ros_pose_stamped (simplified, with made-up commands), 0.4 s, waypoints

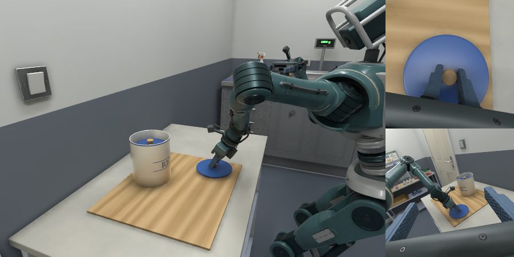R 401 -84 375, 11 99 -7, 99 -12 -6, 110. L 421 327 37, 48 8 -88, 17 -99 1, 23. Base. Camera -101 1012 505, 64 -69 -35, -73 -68 0
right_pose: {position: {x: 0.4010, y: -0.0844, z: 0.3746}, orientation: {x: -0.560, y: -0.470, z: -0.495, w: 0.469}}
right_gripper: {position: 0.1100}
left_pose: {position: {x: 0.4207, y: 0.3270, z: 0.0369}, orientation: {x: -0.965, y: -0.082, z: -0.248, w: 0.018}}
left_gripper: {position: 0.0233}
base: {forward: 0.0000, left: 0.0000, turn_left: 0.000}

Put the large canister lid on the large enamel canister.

left_pose: {position: {x: 0.4207, y: 0.3270, z: 0.0483}, orientation: {x: -0.965, y: -0.082, z: -0.248, w: 0.018}}
left_gripper: {position: 0.0003}
